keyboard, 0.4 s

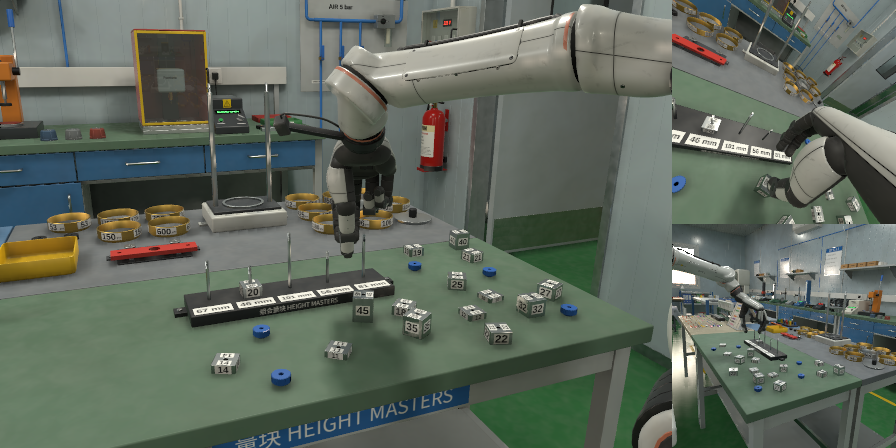R 20 295 897, 1 100 0, 2 0 100, 50, tips 21 31 177, 34 102 178, 10 103 178, -14 57 94, -30 55 85. Base. Camera 1219, 0 29 96, 100 -1 0

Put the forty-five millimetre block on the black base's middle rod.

> d25 f55 s7 e4 j1
